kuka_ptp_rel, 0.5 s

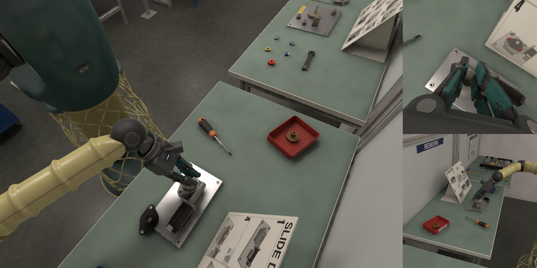R joints 78 40 93 123 49 70 59, 708 4 107, 54 28 -80, 46 -89 0, 16. Torso joints 704. Camera 960 -134 746, -44 36 -83, 71 70 -8

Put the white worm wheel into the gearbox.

PTP_REL {A1 -0.58, A2 -0.05, A3 -0.59, A4 -0.21, A5 -0.99, A6 -0.55, A7 0.26}
GRIP(0.3)
